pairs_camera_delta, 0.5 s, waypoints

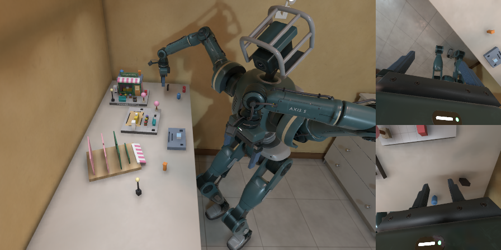R -171 -288 1588, -8 79 60, -17 -61 78, 46. L 166 89 755, -8 79 60, -53 -55 65, 110. Base. Camera 1624, 7 -79 -60

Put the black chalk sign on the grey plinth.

R: position x=+23 y=-21 z=+97 rotation rx=-1.0 ry=+13.3 rz=+10.4 | L: position x=+0 y=+0 z=+0 | base forward=+0 left=+0 turn_left=+0.0
